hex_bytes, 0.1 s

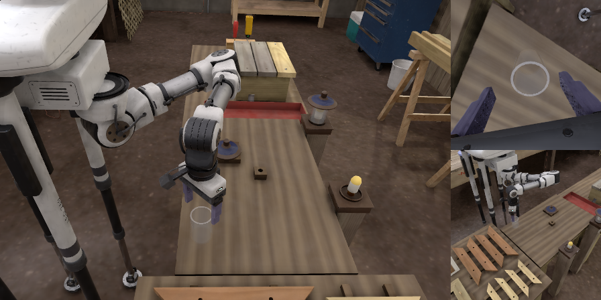R -30 599 510, 0 100 0, -72 0 69, 85. Base. Camera 720, 3 63 78, 100 -5 0

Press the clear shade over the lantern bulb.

7F181485D80E7FE8003A3800800800
